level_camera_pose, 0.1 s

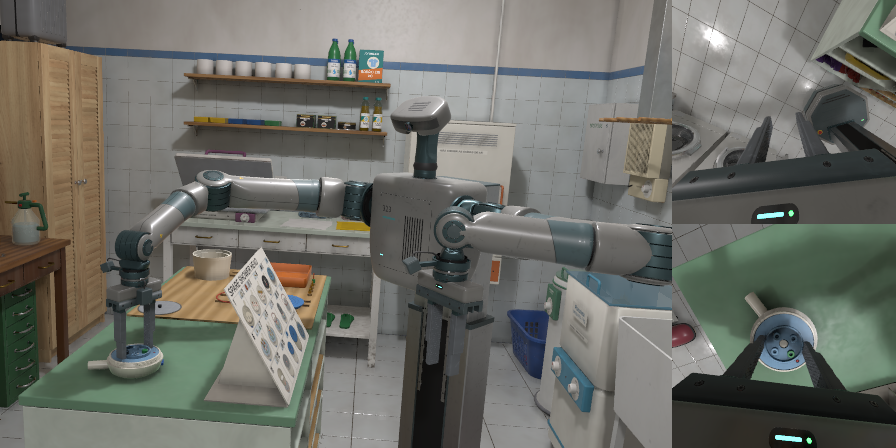R -464 581 1329, 0 100 0, 51 0 86, 71. L 223 440 1008, 0 100 0, -52 0 85, 44. Base. Camera 640, 1 18 98, 100 -5 0
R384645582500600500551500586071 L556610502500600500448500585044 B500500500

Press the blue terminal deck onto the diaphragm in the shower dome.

R384646582500600500551500586061
